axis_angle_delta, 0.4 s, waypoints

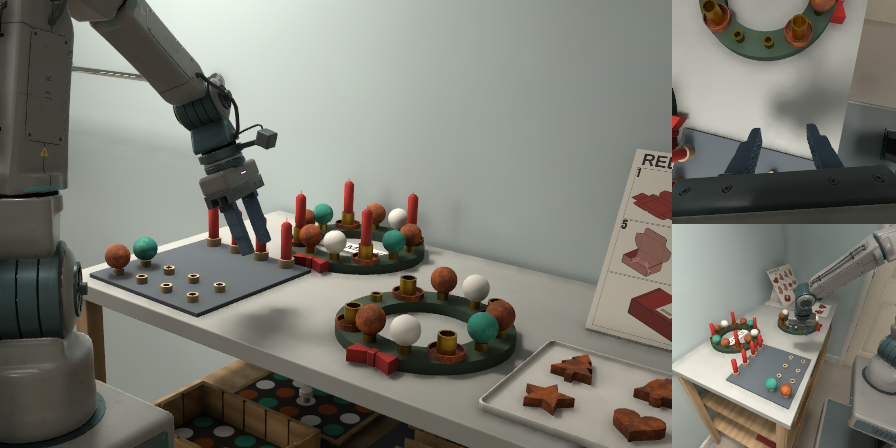R 453 -10 114, 12 -37 -92, -96 -28 -2, 52. Base. Camera -449 -787 491, 79 55 -28, 58 -82 3

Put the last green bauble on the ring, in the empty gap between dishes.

position: 0.8 12.0 -0.2; rotation: -0.01 0.01 1.00 25.6
